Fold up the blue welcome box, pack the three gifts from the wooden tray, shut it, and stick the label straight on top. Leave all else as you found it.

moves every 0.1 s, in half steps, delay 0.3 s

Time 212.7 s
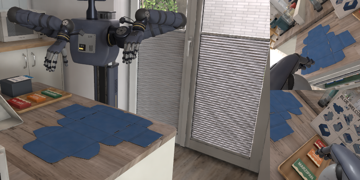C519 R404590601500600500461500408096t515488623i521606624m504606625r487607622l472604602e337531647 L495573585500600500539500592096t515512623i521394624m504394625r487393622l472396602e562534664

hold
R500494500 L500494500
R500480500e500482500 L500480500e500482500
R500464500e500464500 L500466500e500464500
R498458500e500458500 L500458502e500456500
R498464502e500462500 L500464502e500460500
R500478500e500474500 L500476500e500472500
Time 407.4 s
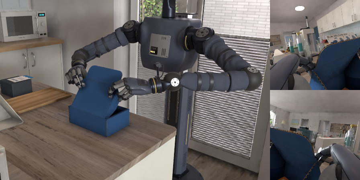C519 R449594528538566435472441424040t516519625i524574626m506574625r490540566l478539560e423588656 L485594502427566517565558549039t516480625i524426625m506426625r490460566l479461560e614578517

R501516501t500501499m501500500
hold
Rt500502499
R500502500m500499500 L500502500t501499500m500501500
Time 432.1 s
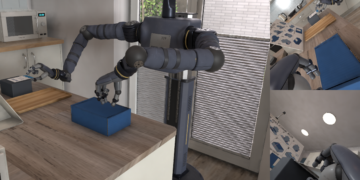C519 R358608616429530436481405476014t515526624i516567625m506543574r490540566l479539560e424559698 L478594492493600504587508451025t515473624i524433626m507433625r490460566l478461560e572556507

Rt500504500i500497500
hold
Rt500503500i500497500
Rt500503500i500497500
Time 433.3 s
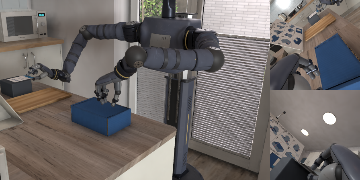C519 R358608616429531436481405476000t515536624i516558625m506543574r490540566l479539560e424559698 L478594492493600504587508451025t515473624i524433626m507433625r490460566l478461560e572556507

Ri500496500
Rt500504500i500499500
Rt500501500i500498500
Rt501506498i501492497m500500499r500500498l500500498
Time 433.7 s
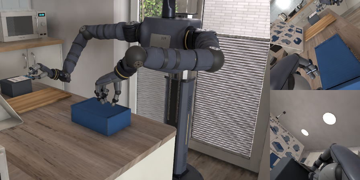C519 R358608616429531436481405476000t515539624i516555626m506543574r490540566l479539560e424559698 L478594492493600504587508451025t515473624i524433626m507433625r490460566l478461560e572556507

Rt502512495i503485494m500500497r500500497l500500497
Rt502516493i503483492l501500497
R501498501m500500497r500500497l501501497
R507484507i503484493m500500497r500500497
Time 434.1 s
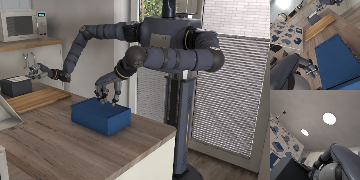C519 R358608616429531436481405476000t515541624i517553625m506543573r490540565l479539558e424559698 L478594492493600504587508451025t515473624i524433626m507433625r490460566l478461560e572556507

R512468514m500500497r500500497l500500498
R517454520m500500497r500500497l500500498
R518442522i503484493m500500497l500500498
R519442515m500500497r500501497l500501498
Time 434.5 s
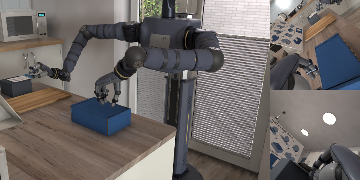C519 R359605617429531436480405475000t515542623i517552625m506543569r490540561l479540555e425557701 L478594491493600504587508451025t515473624i524433626m507433625r490460566l478461560e572556507

R523446505
R541460478t502514495m500500497l500501498
R563472452r499501499
R573480434
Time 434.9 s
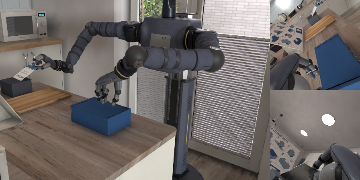C519 R363593621429531437480405475000t515542623i517552625m506543566r491541558l479541553e432553711 L478594492493600504587508451025t515473624i524433626m507433625r490460566l478461560e572556507

R577486427m500501499r499501499l500501499
R580490424
R580490424
R582490425m500501499r500502499
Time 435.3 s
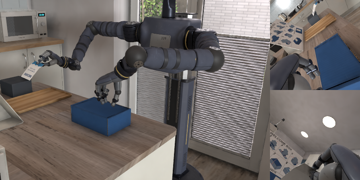C519 R378588608429531437481405476000t515542623i517552625m506544564r490541557l478542551e431553710 L478594492493600504587508451025t515473624i524433626m507433625r490460566l478461560e572556507

R582488425e462514432
R580488424e461516421
R579488426e463518412
R580490427e467522405
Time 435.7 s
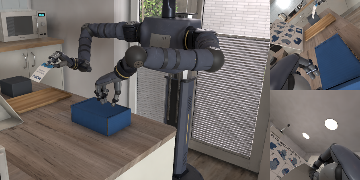C519 R396586592429531437481405476000t515542623i517552625m506545563r490543556l478542551e423557698 L478594492493600504587508451025t515473624i524433626m507433625r490460566l478461560e572556507

R582488425e472524394
R580490424e479528389
R580488424e488526383
R580488424e497528381
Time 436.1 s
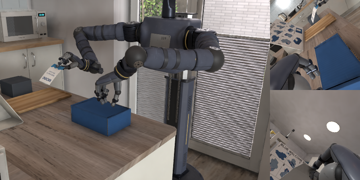C519 R414584576429531437481405476000t515542623i517552625m506545562r490543556l478542551e416561677 L478594492493600504587508451025t515473624i524433626m507433625r490460566l478461560e572556507

R580488424e507526379
R580490427501500501500e520536386
R580490427e532558402
R576492431e543576420
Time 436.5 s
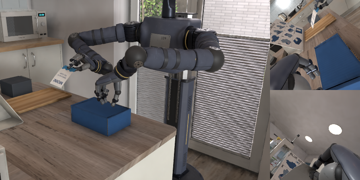C519 R431581559429531436481405476000t515542623i517552625m506545562r490543556l478542551e416567651 L478594492493600504587508451025t515473624i524433626m507433625r490460566l478461560e572556507

R571496437e551582435
R564500442e552570440
R560502443e554556441
R560502443e555546442
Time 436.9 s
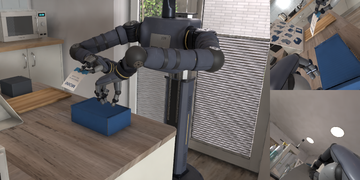C519 R448580544429531437481405475000t515543623i517552625m506545562r490543556l478542551e425582633 L478594492493600504587508451025t515473624i524433626m507433625r490460566l478461560e572556507

R561502445e555530439
R561504445e554516438
R556502448e550508443
R535502467e532502465
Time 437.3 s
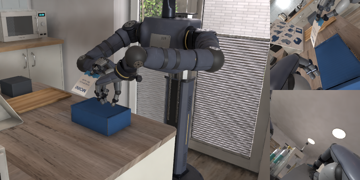C519 R461580532429531437481405475000t515543623i517552625m506545562r490543556l478542551e437592620 L478594492493600504587508451025t515473624i524433626m507433625r490460566l478461560e572556507

hold
hold
hold
R499510501497500497500
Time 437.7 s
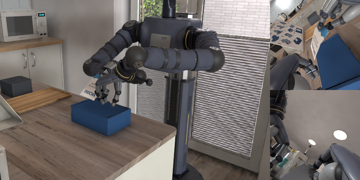C519 R469581524429530437481405475000t515543623i517552625m506545562r490543556l478542551e444593611 L478594492493600504587509451025t515473624i524433626m507433625r490460566l478461560e572556507

R499520499494502495500e513526509
R497526500494502492500e519534512
R496526502494502492500e517532511
R496526502495502493500
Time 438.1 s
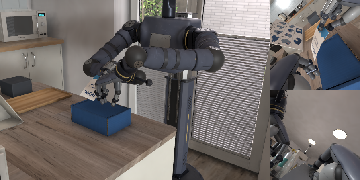C519 R469583525429531437479405477000t515543623i517552625m506545562r490543556l478542551e445595613 L478594492493600504587508451025t515473624i524433626m507433625r490460566l478461560e572556507

R497522500495502493500
R499514499
R500506500499502499500
hold
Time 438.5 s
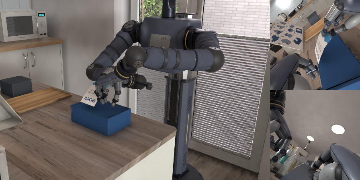C519 R468588525430532436473405481000t515543623i517552625m506545562r490543556l478542551e448600614 L478594492493600504587508451025t515473624i524433626m507433625r490460566l478461560e572556507

hold
R501508499
R503516497500502500500
R503516497
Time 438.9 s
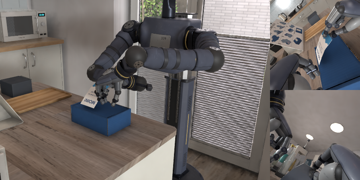C519 R468589525429532437473405482000t515543623i517552625m506545562r490543556l478542551e449601614 L478594492493600504587508451025t515473624i524433626m507433625r490460566l478461560e572556507

R501514499500502500500
R502516504501500499500
R505520510506500497500
R508522512507500495500
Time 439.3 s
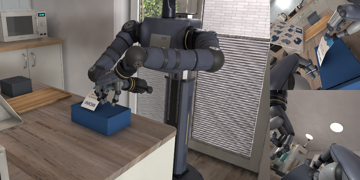C519 R468592524429532438473405483000t515543623i517552625m506545562r490543556l478542551e450602614 L478594492493600504587508451025t515473624i524433626m507433625r490460566l478461560e572556507

R509520511507500495500
R506520508504500496500
R506522508504500496500t504514494
R506522508506500497500e515520513
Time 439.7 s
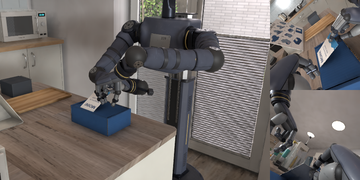C519 R470597526430537439470407478000t515543623i517552625m506545562r490543556l478542551e451605616 L478594492493600504587508451025t515473624i524433626m507433625r490460566l478461560e572556507

R506520505506500497500e518522516
R503514503
R501504501501500499500
hold
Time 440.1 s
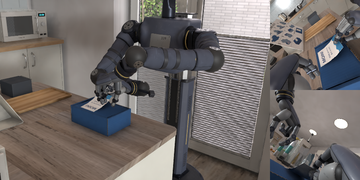C519 R471602528431541441467409475000t515542623i517552625m506545562r490543556l478542551e454608619 L478594492493600504587508451025t515473624i524433626m507433625r490460566l478461560e572556507

hold
L477506522492506490500
L453514546486510479500
L440518557485510475500
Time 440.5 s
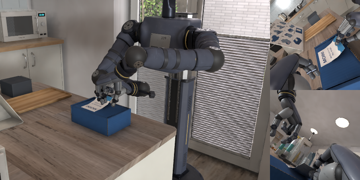C519 R471603528431542441467409474000t515542623i517552625m506545562r490543556l478542551e454609619 L478594492493600504587508451025t515473624i524433626m507433625r490460566l478461560e572556507

L443518554485510475500
L451520548485510478500e425480526
L461522537488508484500e436484526
R500500500 L474522525492504490500
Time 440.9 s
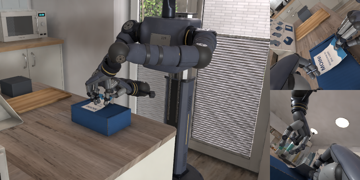C519 R471603528431542441467409475000t516542623i517552625m506545562r490543556l478542551e454609619 L467598502509599494583489445025t515473624i524433626m507433625r490460566l478461560e557552510

L488522513
L495524506
Rt502510496i502488495 L494524503
R500496500t501504499i501496499
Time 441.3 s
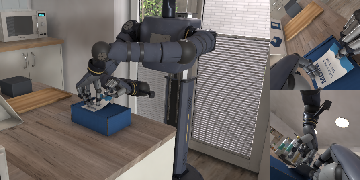C519 R471603528431542441467409475000t516542623i517552625m506545562r490543556l478542551e454609619 L462603507517598488579479443025t515473624i524433626m507433625r490460566l478461560e547551514

R500494500t500499500i500501500 L500512500
R500494500t500498500i500502500 Li500496501
R500494500t500501500i500500499 Li500494501
R500492500t500500499i500501500 Lm500498501
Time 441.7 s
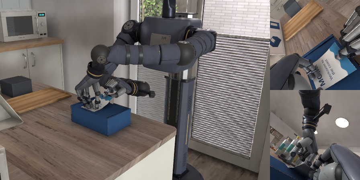C519 R471602528431542441467409475000t516541624i517553625m506545562r490543556l478542551e454609619 L461604508516598488580479443023t515473624i524437624m506435625r490460566l478461560e547552514

R501492501t500495499i499506500m500500501r500499501l500500501 Li500493502m500497501
R510496512t499492500i498508501m500499505r500498504l500498504 Li500493502
R521498525t499492500m500499504r500499503l501497504 Li501492502
R527498530t498496499i499504500m500500505r500498506l500499503e512518514
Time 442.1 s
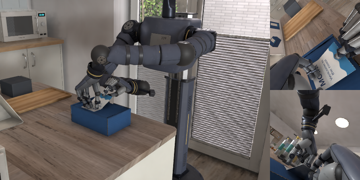C519 R471601528431542441467409475000t516537624i517555625m506545563r490543556l478542551e454608619 L461605508516598488580480443023t515474624i523436624m506435624r490460566l478461560e547553514

R524496533500498500500t498498499m500500503r500500504l500500502e517526523 Li501492502m500497501
R509502541507492495500t498500499i500501500m500498505r500500504l500500502
R491508549512482490500t498502499m500498504r500500502 Li500492502
R475514551516476488500t498502500m500499504r500500502l501500502 Lm499498501
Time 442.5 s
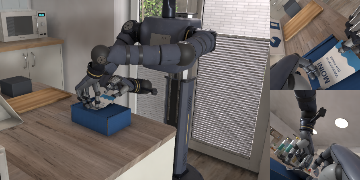C519 R475600533431542441467409474011t516527624i515562625m506545568r490541562l478540555e456612622 L461604508516598488579480443025t515474624i524434625m506433625r490460566l478461560e547553514

R468522547518474486500t499502500r500500502 Lm499499501
R473534535512480490500r500500502l500500502 Lm500499501
R483544522508490494500t500502501m500501501r500499501e472492548 Li501493501
R491550510504496498500e489498527 Lm500500501
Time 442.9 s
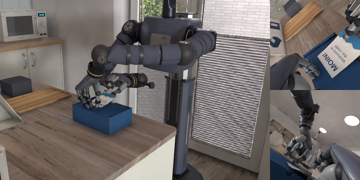C519 R472603544445554436465416459008t514529624i515562626m507543573r490541565l479540558e445611637 L461604508516598488580480443026t515474624i523434626m506432625r490460566l478461560e547553514

R490548499l501499501
R485534489t499499500
R481522480 Li501496501m501500500
R486506482t501500500 L507512504
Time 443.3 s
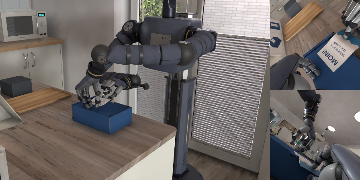C519 R469612547450557435466418455008t514532625i515565626m507544574r490540566l478539559e442611644 L461604508516598488580480443027t515474624i524432626m506432626r490460566l478461560e547553514

R495502490 L516512515i501496501
Ri499505501 L522512523i501496501m500499500
L522512523
Ri499507502 L521512522
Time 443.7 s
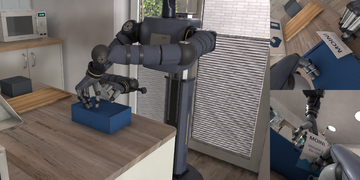C519 R467615545450557435465418455004t515531625i516558624m507544574r490540566l479539560e442611644 L462604510516598488580480443026t515474624i523432626m507433626r490460566l478461560e549553513

L521512522i502496501
Ri498508502 L521512522
Ri498509502 L521512522i502496501
Ri498510502 L519512523
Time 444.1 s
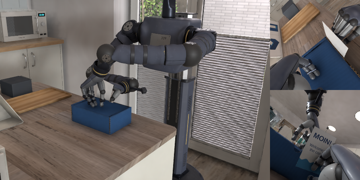C519 R467615545450557435465418455005t515531625i516558624m507544574r490540566l479539560e442611644 L466605515516598487580480443026t515474624i523433625m506433625r490460566l478461560e554553511

Ri498511502 L521510522i501496501e520498493
L521510522e517492494
L521510522
L519510523
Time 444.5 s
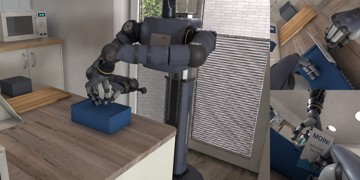C519 R467615545450557435465418455007t515531625i515562625m507544574r490540566l479539560e442610644 L469605520516598487580480443026t515474624i524433626m506433625r490460566l478461560e558553510

L519510520m500500499
L513510512
hold
L504508501m500500501
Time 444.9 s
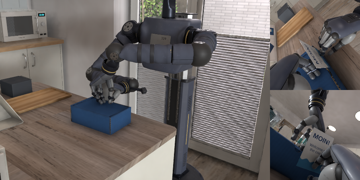C519 R467615545450557435465418455007t515531625i515563625m507544574r490540566l479539560e442611644 L473605524516598487580480443026t515474624i524433626m506433625r490460566l478461560e561552509

Lm500500501
Ri499505502
hold
Ri499504501 L503506500
L502488491501500499500
L505470483501498499500i501497500
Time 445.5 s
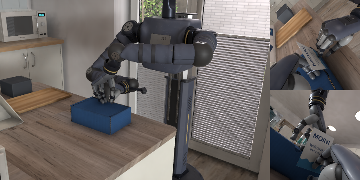C519 R467615545450557435465418455008t515531625i515564626m507544574r490540566l479539560e442611644 L474605525516598488580480443026t515474624i524433626m506433625r490460566l478461560e562552509

Ri500501500 L511458467504486504500i500501499
Ri500499499 L518456457509474508500i499503499
Ri500497499 L525458449510468509500i499503500
Ri500497499 L525460449508468510500
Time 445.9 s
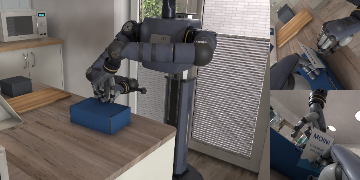C519 R467615544450557435465418455009t515531625i515567627m507544574r490540566l479539560e442611644 L474601522517598489581480445027t515474624i525430626m506433625r490460566l478461560e564550508

L523462448508468510500e549486494
Ri500498500 L522464452509470508500e542486495
Ri500499500 L514478472506480505500
L505494491
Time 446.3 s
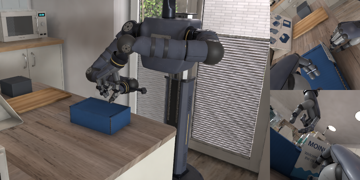C519 R467615544450557435465418455007t515531625i515564626m507544574r490540566l479539560e442611644 L479592512511599499593489464026t515474624i524433626m506433625r490460566l478461560e575548506

hold
hold
hold
hold
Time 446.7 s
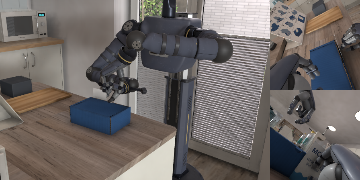C519 R467615544450557435465418455007t515531625i515562626m507544574r490540566l479539560e442610644 L481588507507600503597494475025t515474624i524433626m506433625r490460566l478461560e579547506

Lt500501500i500498500m500501499
Lt500509502i499488502m499509494
Lt500521502i497475502m499519478
Lt500532499i494469499m499520463
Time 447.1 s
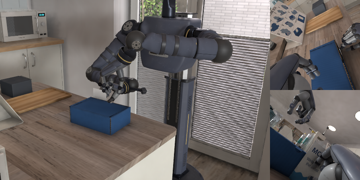C519 R467615544450557435465418455007t515531625i515562626m507544574r490540566l479539560e442610644 L481588507507600503597494475025t515474624i524433626m506433625r490460566l478461560e578547506

Lt501526498i495477497m499511461
Lt500519497i496485496m501504473
Lt500509498i498493498m501502491
Li497497499m501501495
